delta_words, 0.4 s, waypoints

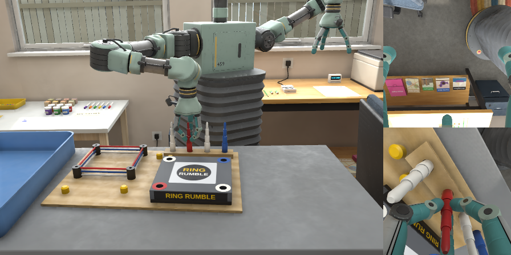R -19 446 1131, 0 100 0, 93 0 36, 10, tips 0 -14 146, 11 6 146, -11 6 146. L 576 200 1486, -1 100 0, -89 -1 -47, 142, tips 0 82 147, 71 -41 147, -71 -41 147. Base. Camera 528, -1 34 94, 100 2 0

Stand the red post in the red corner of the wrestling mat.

R left 4 up 49 near 13 close 10t500512494i484491490m515491490 L right 0 tipaway 0 B500500500
